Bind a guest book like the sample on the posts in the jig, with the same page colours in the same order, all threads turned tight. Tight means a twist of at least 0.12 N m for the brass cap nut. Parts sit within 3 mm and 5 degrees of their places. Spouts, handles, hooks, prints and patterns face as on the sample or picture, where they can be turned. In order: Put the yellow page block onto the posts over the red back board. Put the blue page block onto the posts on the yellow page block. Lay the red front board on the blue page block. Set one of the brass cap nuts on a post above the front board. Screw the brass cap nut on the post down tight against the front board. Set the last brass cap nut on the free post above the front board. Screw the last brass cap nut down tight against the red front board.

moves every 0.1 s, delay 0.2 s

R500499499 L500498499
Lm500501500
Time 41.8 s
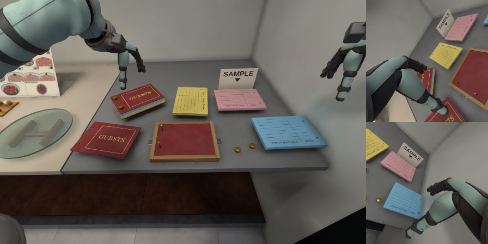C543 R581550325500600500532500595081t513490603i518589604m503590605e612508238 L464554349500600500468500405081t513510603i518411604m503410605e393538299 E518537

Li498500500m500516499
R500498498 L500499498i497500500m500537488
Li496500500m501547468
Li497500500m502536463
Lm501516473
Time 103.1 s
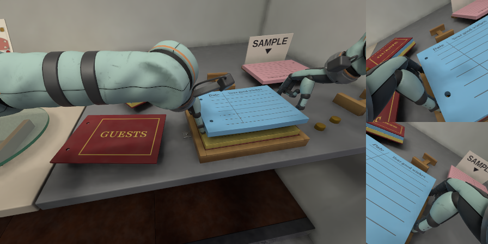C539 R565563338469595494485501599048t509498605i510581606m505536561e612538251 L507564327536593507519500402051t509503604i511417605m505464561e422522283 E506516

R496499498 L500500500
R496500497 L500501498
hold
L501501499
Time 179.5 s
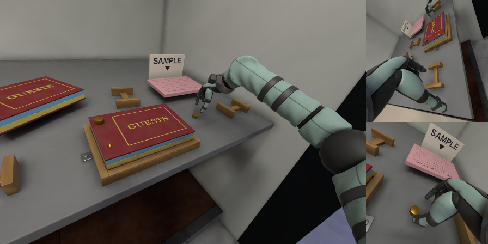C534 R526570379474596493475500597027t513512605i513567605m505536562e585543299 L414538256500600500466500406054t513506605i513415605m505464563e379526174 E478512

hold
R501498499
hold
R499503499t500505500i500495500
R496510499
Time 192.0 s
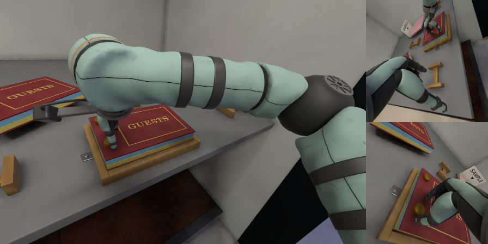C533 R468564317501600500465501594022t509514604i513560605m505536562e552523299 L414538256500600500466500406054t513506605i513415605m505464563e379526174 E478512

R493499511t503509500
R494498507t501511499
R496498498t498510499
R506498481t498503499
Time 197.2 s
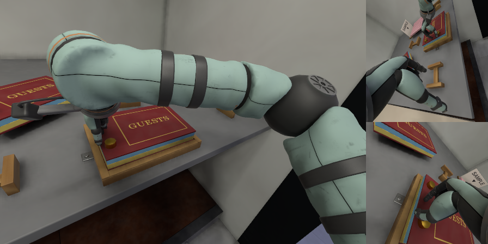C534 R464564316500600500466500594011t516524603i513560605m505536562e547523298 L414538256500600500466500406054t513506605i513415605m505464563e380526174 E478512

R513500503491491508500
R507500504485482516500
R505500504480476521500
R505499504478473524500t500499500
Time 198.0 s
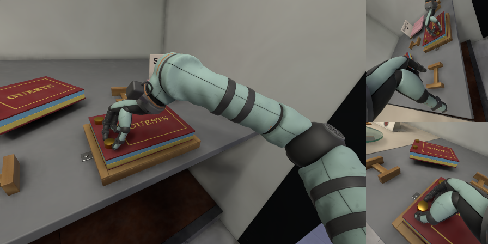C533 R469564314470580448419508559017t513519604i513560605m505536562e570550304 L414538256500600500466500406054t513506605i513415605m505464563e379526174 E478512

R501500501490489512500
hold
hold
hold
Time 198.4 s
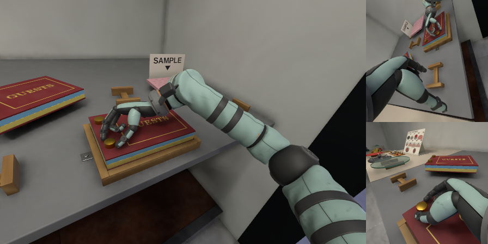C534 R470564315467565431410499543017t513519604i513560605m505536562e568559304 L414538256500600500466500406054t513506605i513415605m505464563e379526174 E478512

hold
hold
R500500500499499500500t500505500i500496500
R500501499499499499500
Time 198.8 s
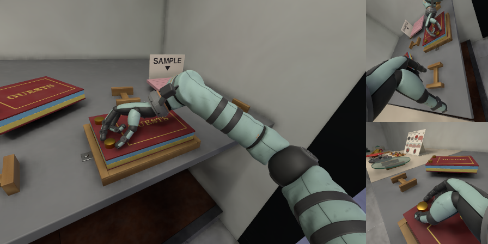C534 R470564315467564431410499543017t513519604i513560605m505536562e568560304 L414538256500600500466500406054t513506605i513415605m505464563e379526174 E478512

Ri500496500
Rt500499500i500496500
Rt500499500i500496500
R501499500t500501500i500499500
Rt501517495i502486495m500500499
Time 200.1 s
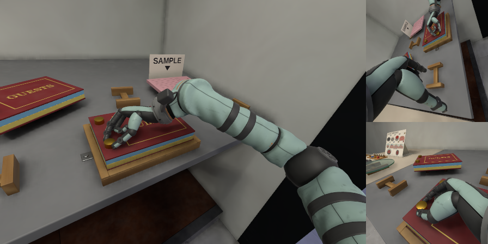C533 R470565315450564441424501565008t513525604i514554605m505536558e577558302 L414538256500600500466500406054t513506605i513415605m505464563e379526174 E478512

R501500496500521500500t505528488i504472486e507492498
R500500496500520500500t505531485i506469483m500500498
R499500496500519500500t507533483i507466480m500501498
R498499497501512501500t507534482i507465478
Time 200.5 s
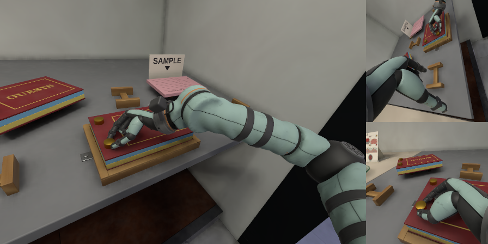C534 R470565315435565460448501585006t512526603i513553605m505536554e583551301 L414538256500600500466500406054t513506605i513415605m505464563e379526174 E478512

Rm500501499
hold
hold
R498500498500506499500
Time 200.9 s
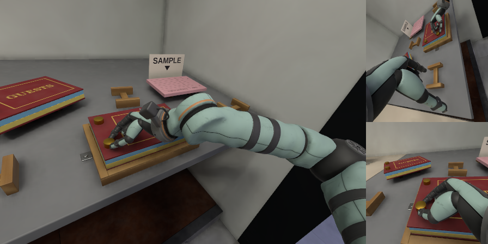C534 R470564315429564471463501593006t511527603i513553605m505537553e583550300 L414538256500600500466500406054t513506605i513415605m505464563e379526174 E478512

R498500497500511499500
R497499496501513500500t507534481i507468480
R495499496501512500500
R495499497500507500500
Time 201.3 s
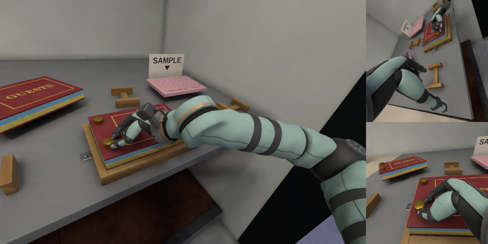C534 R471565315426564479474501596004t512527603i513550604m505538552e582549301 L414538256500600500466500406054t513506605i513415605m505464563e378526174 E478512

hold
R495499498
R495499498501500499500
hold
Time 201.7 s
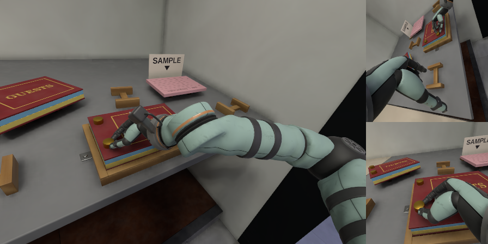C534 R471565314424564485482501598003t511528603i513551604m505538552e581549301 L414538256500600500466500406054t513506605i513415605m505464563e378526174 E478512

hold
R495498498t506525489i505475487
Rt502509497i501491497
R495497498t500499500i500501500
R495497498i500501500
R496497498t501499500i500500499
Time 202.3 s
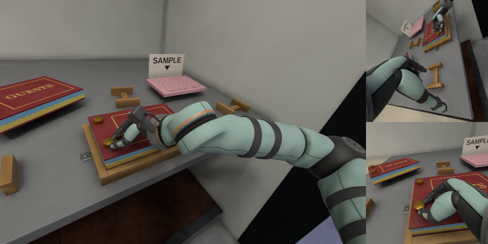C534 R471564314425564486482501598004t511528603i513551604m505538552e581549301 L414538256500600500466500406054t513506605i513415605m505464563e378526174 E478512

R497497499500499500500t502499500i500500499
R497498500500489500500t503495500i500503500m500500502
R498499501500479499500t505494501i501506501m500499505
R499500502500472499500t504494501i500507501m500498506
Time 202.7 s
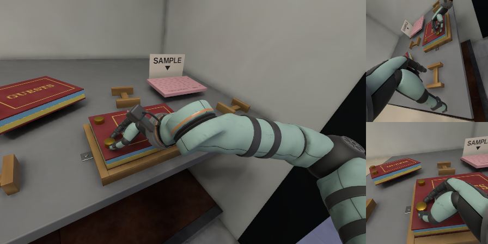C534 R470564314425564485481501598010t508524603i513555604m505538552e581549301 L414538256500600500466500406054t513506605i513415605m505464563e379526174 E478512

R500499504500470500500t502497502i500504501m500499506
R499498504500473502500t500499501i500500501m500500505
R499498502500477502500i500498500
R500499499500486501500
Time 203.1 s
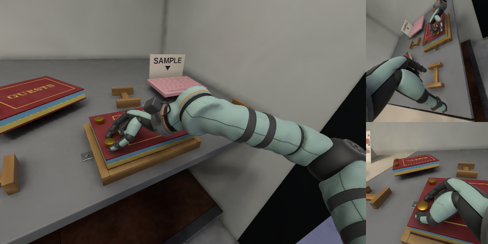C534 R470564315438565455442502582019t513517604i513562605m505536559e581552301 L414538256500600500466500406054t513506605i513415605m505464563e379526174 E478512

R500498498501495500500t500501500m500500501
hold
hold
R502500499500502500500t500503500i500498500
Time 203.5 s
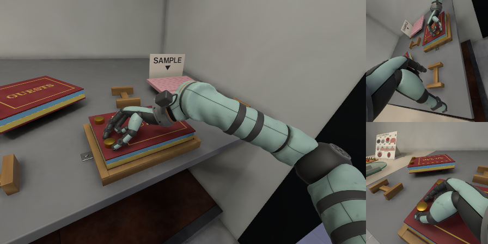C534 R470564315446564445429501570017t513518605i513560605m505536562e579554302 L414538256500600500466500406054t513506605i513415605m505464563e379526174 E478512

R502501499500505500500t500505500i500496500
R502501498500506501500i500496500
R502499498500505501500t500505500i500496500
Rt500499500i500496500
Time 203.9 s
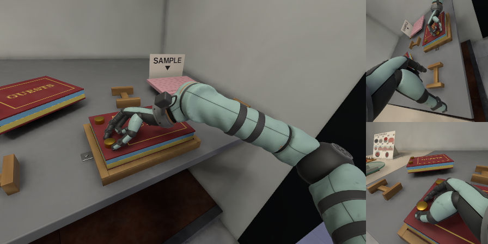C534 R470564315444564447432501573014t513521605i513558605m506536562e580554302 L414538256500600500466500406054t513506605i513415605m505464563e379526174 E478512

Rt500505499i501494499
Rt501519493i503481493m500500498
R501499499500501500500t503530487i505472487m500500497
R501498498500505500500
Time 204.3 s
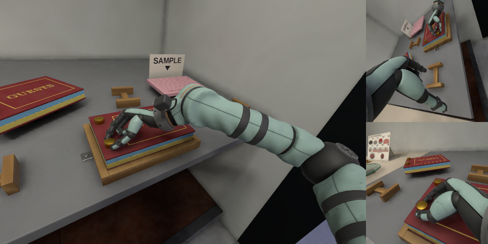C534 R470565315442564450435500576011t513523605i513556606m506536562e581553301 L414538256500600500466500406054t513506605i513415605m505464563e379526174 E478512

R502498498501509500500i505473487m500500497
R502498498501511500500t504530487i506471486m500500497
R502499499500511500500t504530486i506470485
R501499499500507500500t505533483i507467482m500500497
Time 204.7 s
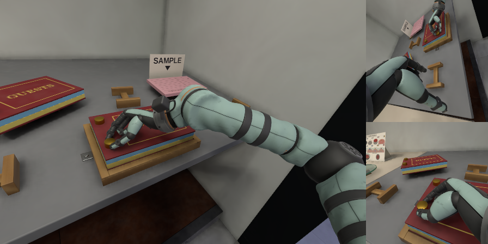C534 R470565314438564454440500580007t513525604i513554605m506536559e583552301 L414538256500600500466500406054t513506605i513415605m505464563e379526174 E478512

Rt505535482i507466481
Rt504531485i506469484m500500497
Rt505535482i507466481
R500498499500501500500t506537479i508464478m500501498
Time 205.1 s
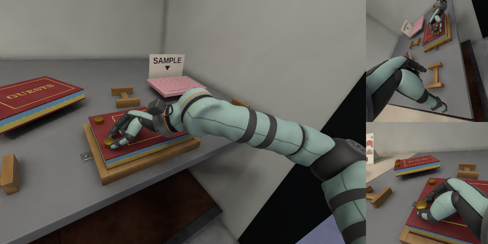C534 R470565315434564461449500586007t513526604i513554605m506536555e584550300 L414538256500600500466500406054t513506605i513415605m505464563e379526174 E478512

R500499498500505500500
R500499498500508500500m500501499
R500499498500510500500
R500499498501510500500
R500499498501506501500
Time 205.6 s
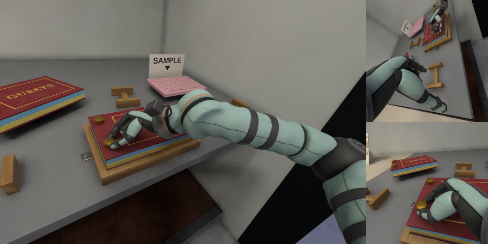C534 R470565314432564465455501589007t512526604i513554605m506537553e584549300 L414538256500600500466500406054t513506605i513415605m505464563e379526174 E478512

hold
R499499499500501500500
hold
hold
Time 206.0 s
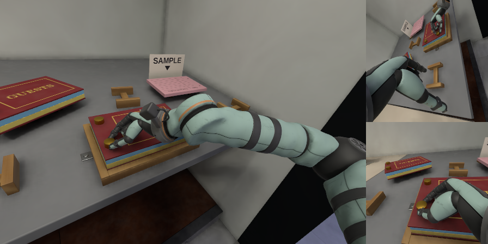C534 R470564314429564471463500593006t512527603i513554605m506538552e584549300 L414538256500600500466500406054t513506605i513415605m505464563e379526174 E478512

R499499499501504500500
R499499498501507500500
R499500498500508500500
R499500499500508500500
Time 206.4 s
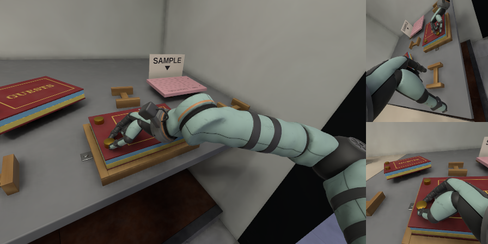C534 R470564314428564473465501594006t511527603i513554605m506538552e583548300 L414538256500600500466500406054t513506605i513415605m505464563e379526174 E478512

R499499499501505500500
hold
hold
R500499499500500500500
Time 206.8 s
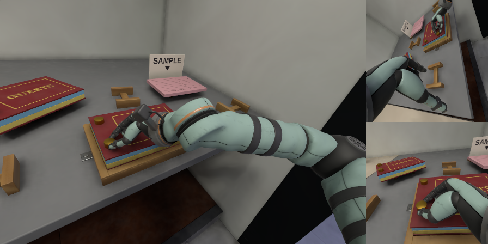C533 R470564314426564480474501597006t511527603i513554605m506538552e582548301 L414538256500600500466500406054t513506605i513415605m505464563e379526175 E478512

hold
Rt508535480
hold
R501498499500500500500
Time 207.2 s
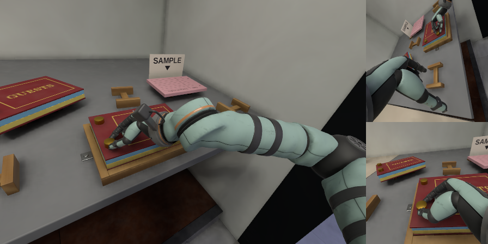C534 R471564314426564479474501596006t511527603i513554605m506538552e583548301 L414538256500600500466500406054t513506605i513415605m505464563e379526174 E478512

hold
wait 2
R500498499t509534482i508465479
R500499499501505500500t504517494i503481493
R499500498501509500500t500499500i500500501
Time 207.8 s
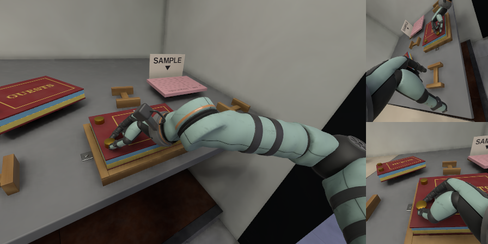C534 R471564314426564479473502596006t511527603i513554605m506538552e583548300 L414538256500600500466500406054t513506605i513415605m505464563e379526174 E478512

R499500498501509500500i500501500
R499500499501509500500t500499500i500501500
R499500499500509500500t500498500i500501499
R499500498500508500500t500498500i500503500
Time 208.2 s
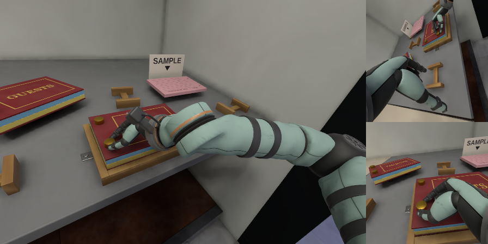C533 R470564314424564489486500599010t511525603i512556606m506538552e580548302 L414538256500600500466500406054t513506605i513415605m505464563e379527175 E478512

R498500498500508500500t501489501i500509500m500499504
R498500498500508500500t502484501i500510500m500498506
Rt503483501i500507500m500499507
R501499498500502500500t502487500m500500505
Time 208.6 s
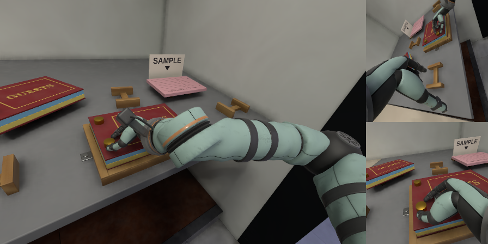C534 R470564314423564497496501600017t512520604i512562606m506537554e578547302 L414538256500600500466500406054t513506605i513415605m505464563e379526175 E478512

R502499499t501495500i500502500m500501504
Rt500503500i500502500
R501499500500498500500t499506500i500497500
R500499501500490500500t499507500i500495500
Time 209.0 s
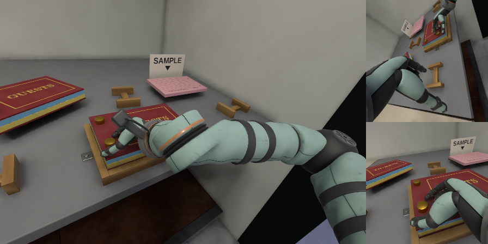C533 R470565314423564499499500600032t514506604i513566605m506536561e577547303 L414538256500600500466500406054t513506605i513415605m505464563e379526174 E478512

R500499502500480500500t499506500
R500500502500469500500t500505500i500496500
R499500503500462500500t499504500
R498499505500461500500t499504500
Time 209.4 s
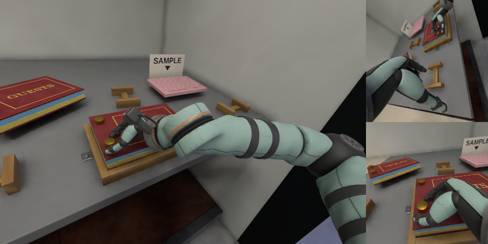C533 R470565314426565483478501598023t513513604i513562606m506537562e580548302 L414538256500600500466500406054t513506605i513415605m505464563e379526175 E478512

R496499505500462501500t500506499i500493498
R496498502500465502500t501521495i502479494m500500498
R498497500500470502500t502531489i504471488m500500497
R499497499500482501500t499497501i499507502m499500501
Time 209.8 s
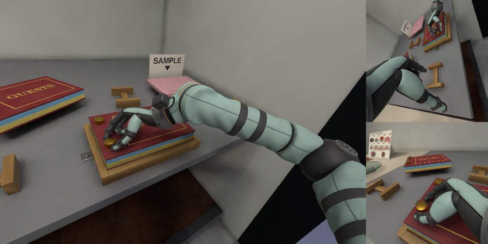C534 R469565315447565446429501570015t514519604i513556604m506537562e580552302 L414538256500600500466500406054t513506605i513415605m505464563e379526174 E478512

Rt499495501i499510502
R501497497t499495501i499511502m500500502
Ri500505500m500500501
Rt500499500i500500499
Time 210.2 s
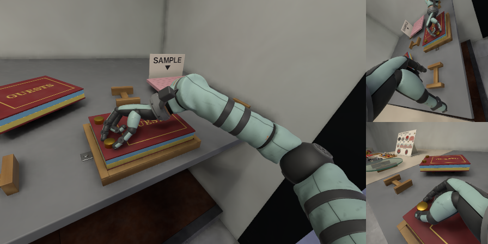C534 R469564314459564435415500553017t513519604i513561606m505537562e573557303 L414538256500600500466500406054t513506605i513415605m505464563e379526174 E478512

Ri500498500
Rt500501500
hold
Ri500499500
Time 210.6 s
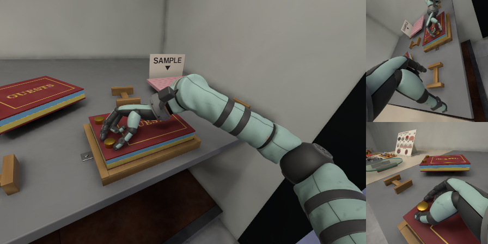C534 R469564314459564435415500553018t513518605i513561606m505537562e573557303 L414538256500600500466500406054t513506605i513415605m505464563e379526174 E478512

hold
R501499499499500500500
hold
R501498499500500500500t500502500i500498500
R501499499t500506500i500494500
R501500499
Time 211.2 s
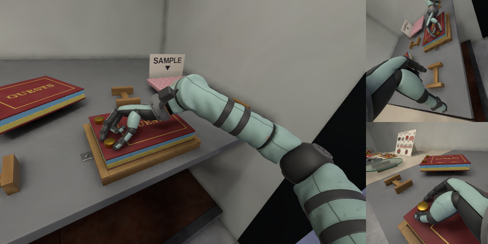C534 R469564314459564435415500553017t513519605i513560606m505537562e573557303 L414538256500600500466500406054t513506605i513415605m505464563e379526174 E478512

Rt500505500i500494500
R500500500t499500500i500494500
R500500500t500511497i501488497m500500499
Rt502527490i504475489m500500497
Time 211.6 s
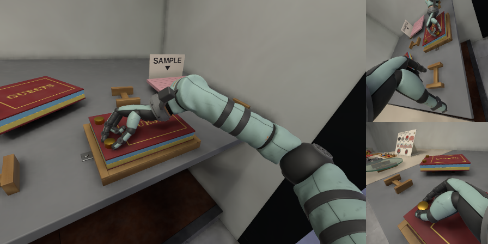C534 R469565314459564435415500553011t513522605i513556606m505537562e573557303 L414538256500600500466500406054t513506605i513415605m505464563e379526174 E478512

Rt505539479i508465478
Rt505540478i508465477m500500497
R502499499500505500500t504541477i507464476m500500497
R503499500500512500500t504540478i508464477
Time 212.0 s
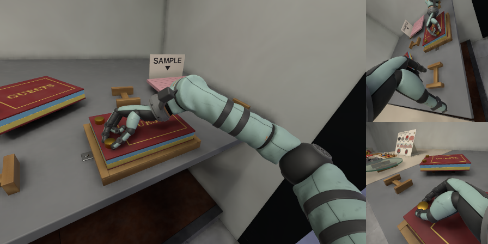C534 R469565315459564435415500553008t514524605i514552605m505537560e573557303 L414538256500600500466500406054t513506605i513415605m505464563e379526174 E478512

R503499500500515500500m500500497
R503499499500516500500
R502499500500512500500
Ri508463476m500500498
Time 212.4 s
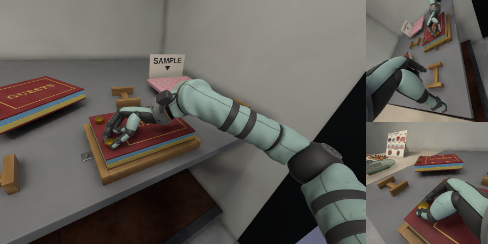C533 R469565314451564441423500564007t513525604i513552605m505537557e577555303 L414538256500600500466500406054t513506605i513415605m505464563e379526175 E478512

hold
hold
R502499500501506501500m500501498
R502499500501511501500
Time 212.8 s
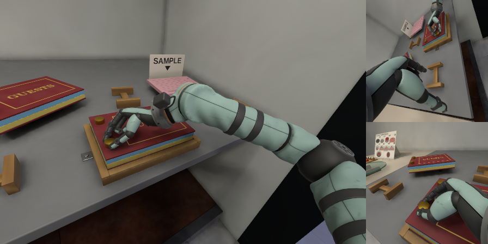C533 R469565314446564446430501571007t512525604i513552605m505537554e579553302 L414538257500600500466500406054t513506605i513415605m505464563e379527175 E478512

R502499500501512500500
R502499500500511500500
R502500500500508501500
hold
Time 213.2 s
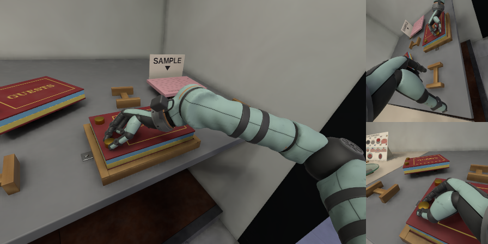C533 R469565314440564453438500579007t512525604i513552606m505538553e582550301 L414538256500600500466500406054t513506605i513415605m505464563e379526175 E478512

hold
hold
R502500501501506500500
R502500501501511500500
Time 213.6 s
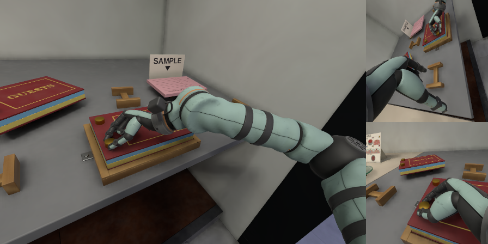C533 R469565314437564456443501582007t512526604i514553606m505538553e583548301 L414538257500600500466500406054t513506605i513415605m505464563e379526175 E478512

R502500500501513500500t508538478
R502500500501512500500
R501501501501508501500
hold
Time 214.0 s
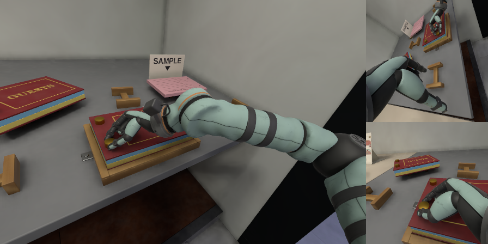C533 R469564314432564464454501589007t511526604i514554606m505538553e583546301 L414538257500600500466500406054t513506605i513415605m505464563e379527175 E478512

hold
R501500502t507529487i505468483
R501499502t502511497i501488496
Rt500499500i500501500
R501498501t500499500i500502500
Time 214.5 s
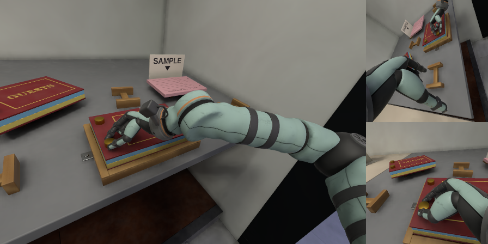C533 R469564314431564467457501591007t510526604i514554606m505538553e583546301 L414538257500600500466500406054t513506605i513415605m505464563e379527175 E478512

Rt500499500i500502500
R500496500t500500499i500502500
R500492499t501497500i500505500m500500501
R502485499t502491500i499509499m500499505
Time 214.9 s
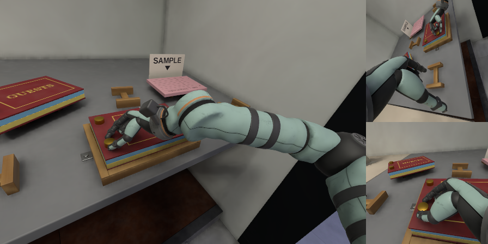C534 R469564314430564468459500591013t510521604i514556606m505538553e583546300 L414538256500600500466500406054t513506605i513415605m505464563e379526174 E478512

R507474501t503485500i499513499m500498506
R512462504t502485500i500513499m500499506
R517452507t501491500i500509500m500500505
R521448508
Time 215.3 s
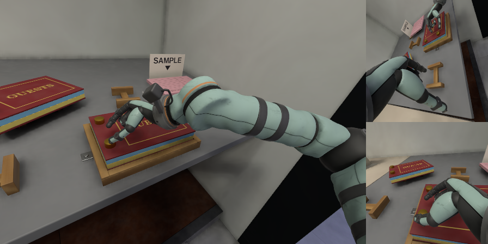C534 R471556315430564468459500591027t512511604i513567605m505536558e584543300 L414538256500600500466500406054t513506605i513415605m505464563e379526174 E478512

R519456507m500500502
R514468505m500500501
R508482503
hold
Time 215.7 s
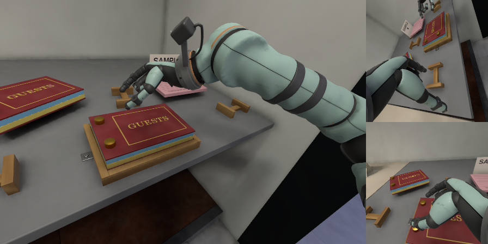C533 R479535319430564468459500591037t513505604i513574606m505536562e588533296 L414538256500600500466500406054t513506605i513415605m505464563e379526174 E478512

hold
hold
hold
hold
